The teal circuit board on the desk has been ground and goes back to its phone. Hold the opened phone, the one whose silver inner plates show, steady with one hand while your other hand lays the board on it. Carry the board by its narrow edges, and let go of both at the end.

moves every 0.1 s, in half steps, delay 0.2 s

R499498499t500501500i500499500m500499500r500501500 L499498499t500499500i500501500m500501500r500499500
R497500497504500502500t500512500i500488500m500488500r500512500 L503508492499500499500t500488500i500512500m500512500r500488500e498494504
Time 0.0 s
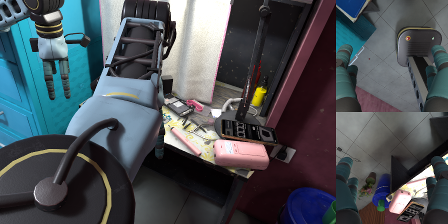C537 R494587345500600500470500595112t519434631i519566631m481566631r481434631e484540269 L433596399500600500530500405112t519566631i519434631m481434631r481566631e367569422

R497500497510500502500 L506524483497500494500e493486507
R496504496518502505500t500511499i500489499m500489499r500511499 L515552466495500491500t500489500i500511500m500511500r500489500e488478514
R493504496528502506500t500511499i500490499m500490499r500510499 L523578448492500486500t500489500i500511500m500511500r500489500e486488505
R492506497537504509500t500512500i500489500m500489500r500511500 L533596436489500483500t500489500i500511500m500511500r500489500e493514487
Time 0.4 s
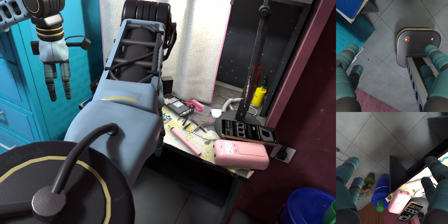C537 R494587345499600505470495595091t519446631i519554631m481554631r481446631e484541267 L435599396502600498530498405092t519554631i519445631m481445631r481555631e366567423

R490506496539504510500t500513500i500488500m500488500r500512500 L540602426491500481500t500489500i500511500m500511500r500489500e502540468
R490508496541504511500t500513500i500488500m500488500r500512500 L556586419t500496500i500511500m500511500r500489500
R490508496541504511500t500512500i500488500m500488500r500512500 L573562414500500492500t500496500i500504500m500504500r500496500
R492508497542504510500t500512500i500488500m500488500r500512500 L593526415508502500500t500496500i500504500m500504500r500496500
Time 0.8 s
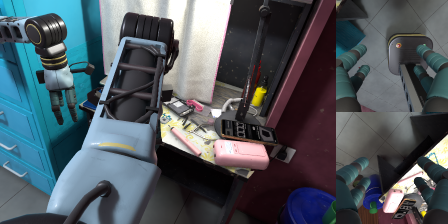C537 R492588345494596527473473592063t519462631i519541631m481541631r481459631e483547256 L441616385510599493530490405068t519542631i519458632m481458632r481542632e367572420

R492508497542504510500t500512500i500488500m500488500r500512500 L608494422515504507500i500505499m500505499r500495499
R490510498542502510500t500505500i500488500m500488500r500512500 L615472449522512509500t500489499i500518498m500518498r500482498
R489508497541502511500t500505500i500493500m500493500r500507500 L618464485525524509500t500495499i500506499m500506499r500494499e655496466
R487508498541502511500t500503500i500495500m500495500r500505500 L607470523524536505500t500502500i500497500m500497500r500503500e626462505
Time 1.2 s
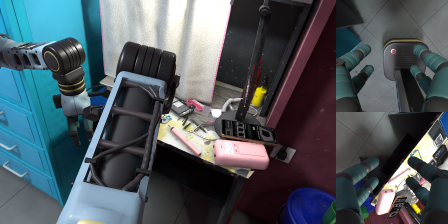C537 R491590346490585552477447582034t519476631i519526631m481526631r481474631e480553245 L461618372506600502526500404048t519533631i519469631m481469631r481531631e390584408

R489508500541504511500t500503499i500495499m500495499r500505499 L595478553518542502500e590448525
R487508501542504510500t500509498i500486496m500486496r500514496 L582486571516544499500e557450534
R489510500541504508500t500503500i500495499m500495499r500505499 L574490581514546498500r500503500
R487510498541504508500t500507498i500490497m500490497r500510497 L571492584513546496500
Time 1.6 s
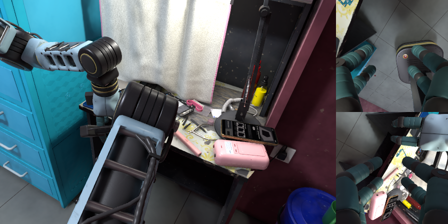C537 R489591346486569571482428567018t519483630i519517629m481517629r481484629e474559236 L478614380506599513502512401058t519537631i519464631m481464631r481536631e408577409

R490510498541504511500t500496501i500505502m500505502r500495502 L570494585513546496500i500499500m500499500
R489510500541504511500i500506502m500506502r500494502 L570494585513546496500
R490510501541504511500 L570494585513546496500
R490510501542504510500 L568494587513546496500
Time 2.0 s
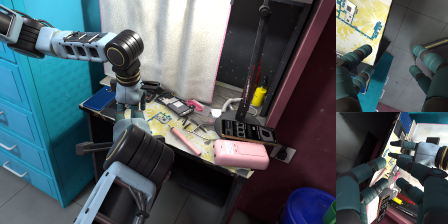C537 R488592347485552584487415551020t519481630i519517630m481517630r481483630e467565230 L489613393510598517479519404059t519538631i519463631m481463631r481537631e413570413

R490510501542504510500 L568494587513548496500
R487510501542504510500 L568494587513548496500
R487510501541504508500 L569494584513548496500
R489510503541504508500 L567494582513546496500
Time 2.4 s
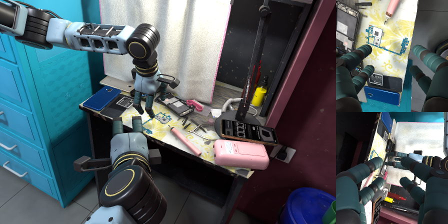C537 R486594347485527595494404526025t519479631i519521631m481521631r481479631e458573228 L503612409517596521451527417059t519538631i519463631m481463631r481537631e418565414

R490508501539504510500 L566496581513544496500
R490508501535504508500 L556496571511538497500
R493506501525502506500 L540496553510530496500
R494502500517502503500 L522496532
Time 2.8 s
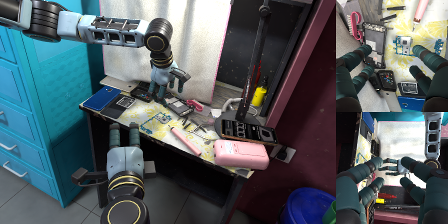C537 R485595347486507599498400507025t519479631i519521631m481521631r481479631e448583231 L513612421522595522434531431059t519538631i519463631m481463631r481537631e424559413

L509498516503508497500
hold
hold
hold
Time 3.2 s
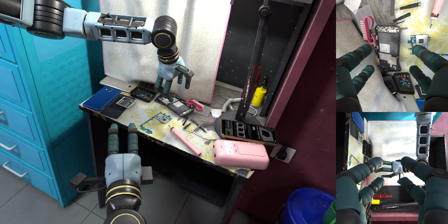C537 R485595348487499599500400499025t519479631i519521631m481521631r481479631e444585233 L517611425525594523430534438059t519538631i519463631m481463631r481537631e426558413

hold
hold
hold
R497498500 L496498498
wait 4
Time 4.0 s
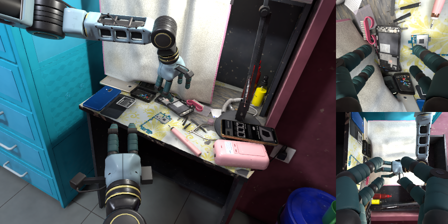C537 R485595348487500599500400500025t519479631i519521631m481521631r481479631e445585233 L517611425525594523430534437059t519538631i519463631m481463631r481537631e426558413

R499502499
R497508497e507504499 Le503506500
R497516497e507512499 L499496499e501512501
R499522499e507520499 Le501516504
R497528500e504528502 Le501520504
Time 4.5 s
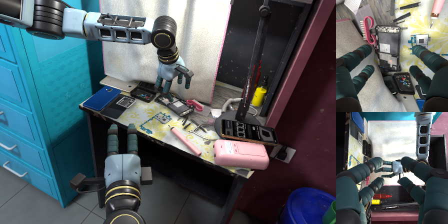C537 R484597347487500599500400500025t519479631i519521631m481521631r481479631e445586233 L517611425525594523430534437059t519538631i519463631m481463631r481537631e426559413

R497534500e503536503 Le503524506
R497540500e501542501 Le503528506
R499544499e501546501 Le504532504
R499548499e501550501 Le506534506
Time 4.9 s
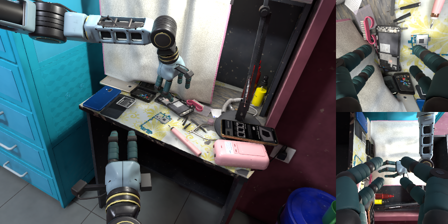C537 R484602348487500599500400500025t519479631i519521631m481521631r481479631e445592233 L517611425526594523430534438059t519538631i519463631m481463631r481537631e426563414

R499550499e501552501 Le506534506
R497552500e501554501 Le506534506
R497552500e501554501 Le507534504
R497552500e501554501 Le508534503
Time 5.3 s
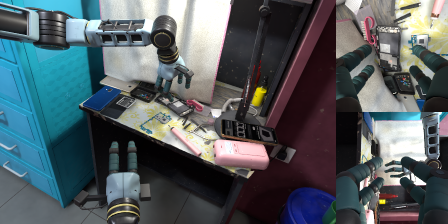C537 R484612348487500599500400500025t519479631i519521631m481521631r481479631e445600233 L517611425526594523430534438059t519538631i519463631m481463631r481537631e426569415

R499552499e501552501 Le508534503
R499550499e501550501 L497498500e507532502
R499546499e501546501 Le508528500
R499540499e500542503 Le508526500
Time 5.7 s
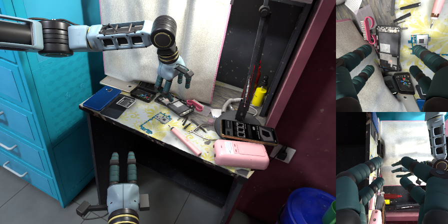C537 R484621348487500599500400499025t519479631i519521631m481521631r481479631e445609233 L517611425526594523430534438059t519538631i519463631m481463631r481537631e427574416

R499534499e500538503 L499500499e507522499
R499530499e500532503 Le507518499
R499524499e501524501
R499516499e503516503
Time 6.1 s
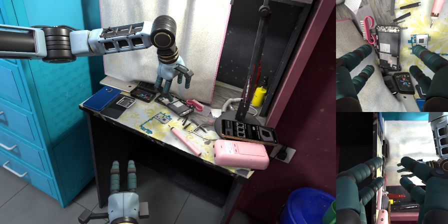C537 R484627348487500599500400500025t519479631i519521631m481521631r481479631e445616233 L517611425526594523430534438059t519538631i519463631m481463631r481537631e428579417

Re503510503
hold
hold
R497500500
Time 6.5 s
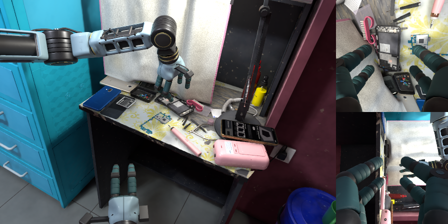C537 R484628347487500599500400500025t519479631i519521631m481521631r481479631e445618233 L517611425525594523430534438059t519538631i519463631m481463631r481537631e429580417

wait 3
L501506507
L507514519
L516528534
R500500500 L523538547
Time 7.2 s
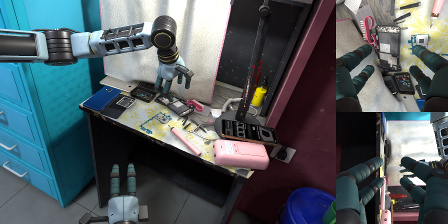C537 R484629348487500599500400500025t519479631i519521631m481521631r481479631e445618233 L517612426525594523430534438059t519538631i519463631m481463631r481537631e429580416

L527544554501502499500
L525544556
L520536544
L512524530
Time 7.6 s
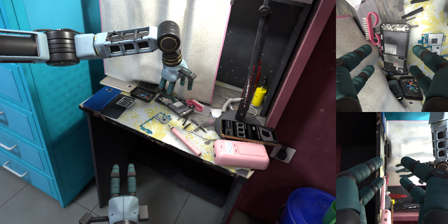C537 R484629348487500599500400500025t519479631i519521631m481521631r481479631e445618233 L522620435525594522429534438059t519538631i519463631m481463631r481537631e432578413

L505512514
hold
L499500501
hold
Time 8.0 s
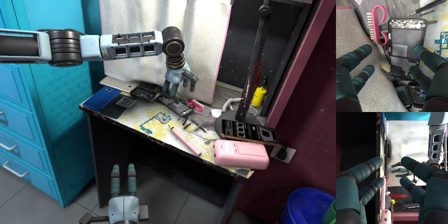C537 R484629348487500599500400500025t519479631i519521631m481521631r481479631e445618233 L524623439526594523429534438059t519538631i519463631m481463631r481537631e434577411

hold
hold
hold
hold
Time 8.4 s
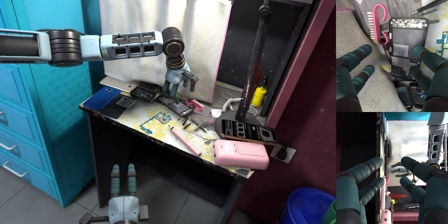C537 R484629348487500599500400500025t519479631i519521631m481521631r481479631e445618233 L524623439526594523429535438059t519538631i519463631m481463631r481537631e434577411

hold
hold
hold
hold
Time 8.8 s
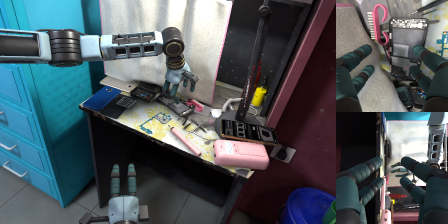C537 R484629348487500599500400500025t519479631i519521631m481521631r481479631e445618233 L524623439526594523429535438059t519538631i519463631m481463631r481537631e434577411

hold
hold
hold
hold
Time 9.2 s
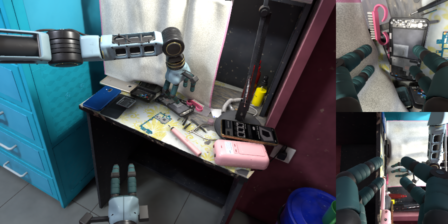C537 R484629348487500599500400500025t519479631i519521631m481521631r481479631e445618233 L524623439526594523429535438059t519538631i519463631m481463631r481537631e434577411

L500508500501500499500
L501518501502498496500
L501530501503498494500
L500534503
L500530503503500497500
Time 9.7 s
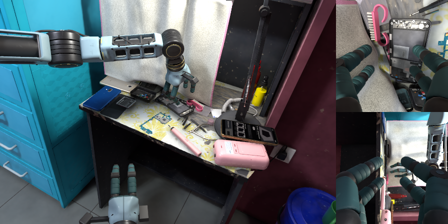C537 R484629348487500599500400500025t519479631i519521631m481521631r481479631e445618233 L524627439527593524431537438059t519538631i519463631m481463631r481537631e434579411

L499524501
L499518499
L497512497
L497510500
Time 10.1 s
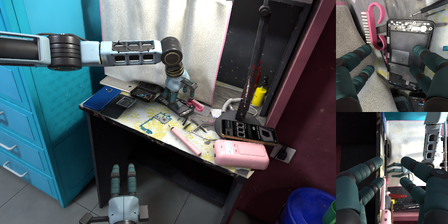C537 R484629348487500599500400500025t519479631i519521631m481521631r481479631e445618233 L525630440528593525431538438059t519538631i519463631m481463631r481537631e434580410

hold
Lr500504501
Lr500505502
hold
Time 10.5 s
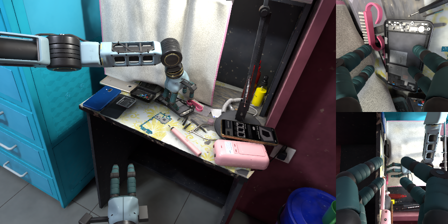C537 R484629347487499599500400499025t519479631i519521631m481521631r481479631e445618233 L524631439527593525431537438059t519538631i519463631m481463631r481535630e434580410

Lr500506502
L499508501500498497500
L497506497500494497500r500507501
L494506494500488497500
L493506487500480497500r500509501
L489506483500472497500r500510501
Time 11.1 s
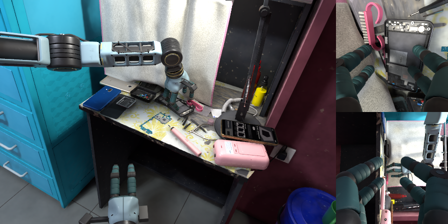C537 R484629348487499599500400499025t519479631i519521631m481521631r481479631e445618233 L524630439527593526432537437059t519538631i519463631m481463631r481534631e434581410

L488504478500468497500r500507501
L485504478500466500500r500506500
L486502480500472500500
L489502486500478500500
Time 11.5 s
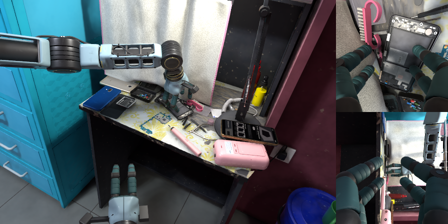C537 R484629348487500599500400500025t519479631i519521631m481521631r481479631e445618233 L523631436523593529442538427059t519538631i519463631m481463631r481538632e434582409

L492500491501486499500r500503500
L494500494r500502500
hold
Lr500501500
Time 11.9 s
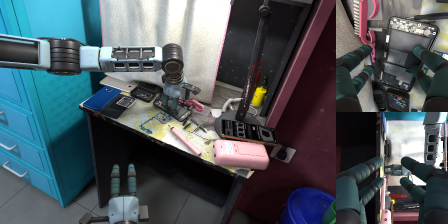C537 R484629348487500599500400500025t519479631i519521631m481521631r481479631e445618233 L521631434519593532452538421059t519538631i519463631m481463631r481540631e434583409

hold
Lr500501500
L497498500r500500499
L497492500
L497486500497500500500
L486478502493500504500r500499500
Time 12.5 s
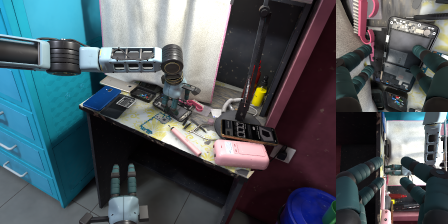C537 R484629348487500599500400500025t519479631i519521631m481521631r481479631e445618233 L521631434519593533452538421059t519538631i519463631m481463631r481539631e434583409

L470476506486500508500
L456482509478498512500
L447490511474498516500r500499500
L452496510474498516500
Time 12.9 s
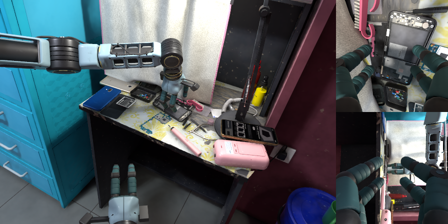C537 R484629348487500599500400499025t519479631i519521631m481521631r481479631e445618233 L517628435516595526451531418059t519538631i519463631m481463631r481539631e432582411

L460498507480500514500
L476498504486500508500
hold
L494498500
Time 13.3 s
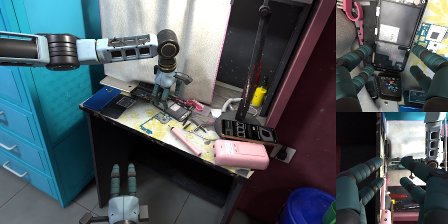C537 R484629348487500599500400500025t519479631i519521631m481521631r481479631e445618233 L510628436508599513449515415059t519538631i519463631m481463631r481538631e431581413

hold
hold
L499500501499510501500
L500504503499520501500
L501514507497528503500
